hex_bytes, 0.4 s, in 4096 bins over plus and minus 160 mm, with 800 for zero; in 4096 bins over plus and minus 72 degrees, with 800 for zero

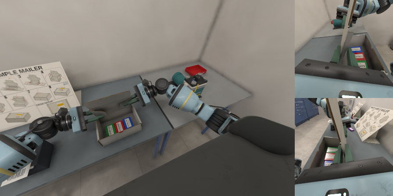R -115 400 343, -91 25 -33, -40 -38 83, 9. L -232 429 295, 84 24 50, 39 38 -84, 21. Base. Camera 1332, 0 73 69, 100 0 0

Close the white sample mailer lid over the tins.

7F97688097C7807729FED7C98CE6ED83E7FE8E893F800800800
